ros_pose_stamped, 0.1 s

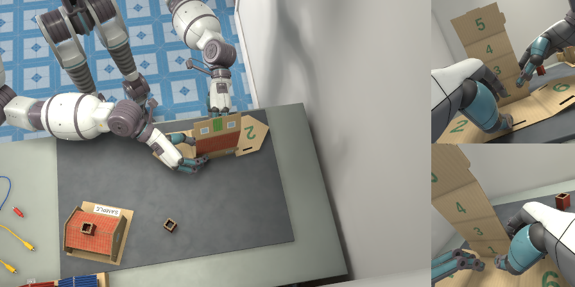R 595 98 922, 23 79 -57, 96 -29 -2, 26, tips 21 35 153, 30 82 155, 6 82 154. L 553 178 898, 50 -42 -76, -75 22 -62, 38, tips 22 -29 153, 30 -88 154, 6 -88 154. Base. Camera 979 -133 2147, -29 22 -93, 53 85 3
right_pose: {position: {x: 0.5951, y: 0.0975, z: 0.9224}, orientation: {x: -0.716, y: -0.524, z: -0.366, w: 0.281}}
right_gripper: {position: 0.0264}
right_thumb: {thumb_x: 0.0210, thumb_y: 0.0350, thumb_z: 0.1531}
right_index: {index_x: 0.0299, index_y: 0.0820, index_z: 0.1547}
right_middle: {middle_x: 0.0059, middle_y: 0.0815, middle_z: 0.1545}
left_pose: {position: {x: 0.5526, y: 0.1779, z: 0.8975}, orientation: {x: -0.528, y: 0.775, z: -0.334, w: 0.096}}
left_gripper: {position: 0.0381}
left_thumb: {thumb_x: 0.0215, thumb_y: -0.0294, thumb_z: 0.1532}
left_index: {index_x: 0.0298, index_y: -0.0880, index_z: 0.1544}
left_middle: {middle_x: 0.0059, middle_y: -0.0878, middle_z: 0.1542}
base: {forward: 0.0000, left: 0.0000, turn_left: 0.000}

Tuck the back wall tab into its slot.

right_pose: {position: {x: 0.5917, y: 0.1010, z: 0.9171}, orientation: {x: -0.713, y: -0.527, z: -0.371, w: 0.277}}
right_gripper: {position: 0.0245}
right_thumb: {thumb_x: 0.0209, thumb_y: 0.0345, thumb_z: 0.1530}
right_index: {index_x: 0.0299, index_y: 0.0790, index_z: 0.1547}
left_pose: {position: {x: 0.5526, y: 0.1779, z: 0.8904}, orientation: {x: -0.528, y: 0.775, z: -0.333, w: 0.094}}
left_gripper: {position: 0.0587}
left_thumb: {thumb_x: 0.0195, thumb_y: -0.0085, thumb_z: 0.1542}
left_index: {index_x: 0.0298, index_y: -0.0885, index_z: 0.1547}
left_middle: {middle_x: 0.0060, middle_y: -0.0880, middle_z: 0.1542}
base: {forward: -0.0001, left: 0.0002, turn_left: 0.000}
